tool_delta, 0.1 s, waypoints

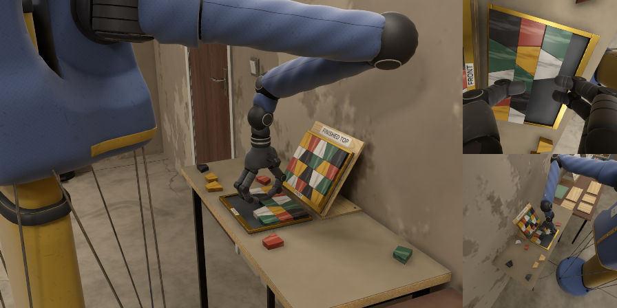R 72 616 1330, 0 100 0, -86 0 -51, 47, tips 0 -35 159, 15 34 161, -15 34 161. Base. Camera 669, -1 33 94, 100 4 0

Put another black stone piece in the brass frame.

R428456494500500451501t500500500i500500500m500500500 B500500499
